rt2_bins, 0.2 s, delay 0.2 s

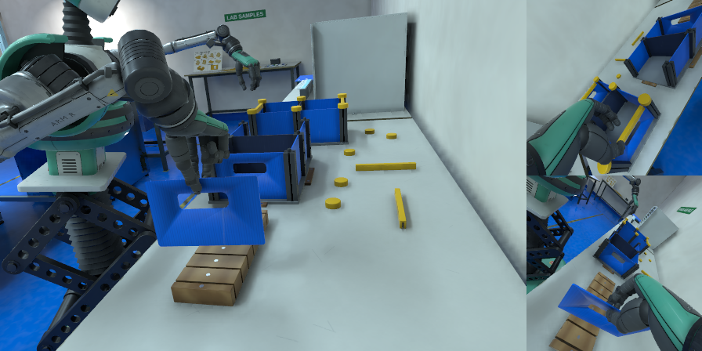R 308 -444 979, 2 6 -100, 36 93 7, 0, tips 15 38 124, 24 52 125, 6 53 125, -10 40 59, -21 40 54. L 500 431 1009, 0 -1 -100, -70 71 0, 26, tips 15 -26 124, 23 -67 126, 6 -67 125, -10 -40 66, -21 -39 59. Base. Camera 344 -993 1184, 11 93 -35, 98 -16 -10

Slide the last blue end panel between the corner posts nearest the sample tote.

0 143 167 147 128 128 128 255 128 128 128 128 128 128 128 128 128 128 128 128 128 129 127 128 128 128 128 128 128 186 128 128 128 128 128 128 128 128 128 128 128 128 128 128 128 128 128 128
